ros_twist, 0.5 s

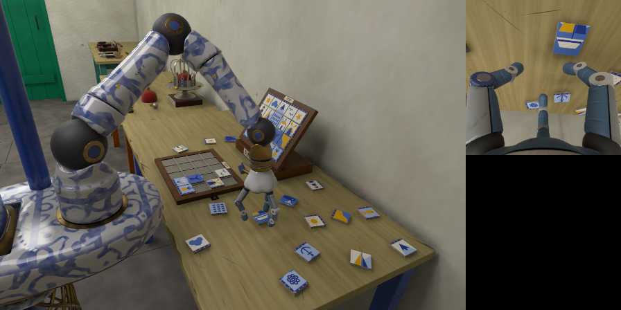R 486 -94 68, 1 -14 -99, 93 -36 6, 72, tips 0 -44 146, 38 22 146, -38 22 146. Base. Camera 91 -673 626, 40 79 -47, 90 -43 4

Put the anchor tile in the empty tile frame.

twist: {linear: {x: 0.115, y: -0.195, z: -0.012}, angular: {x: 0.00, y: 0.01, z: 0.15}}
gripper: {position: 0.072}
thumb: {thumb_x: 0.000, thumb_y: 0.000, thumb_z: 0.000}
index: {index_x: 0.000, index_y: 0.000, index_z: 0.000}
middle: {middle_x: 0.000, middle_y: 0.000, middle_z: 0.000}
cmd_vel: {linear: {x: 0.000, y: 0.000}, angular: {z: 0.000}}
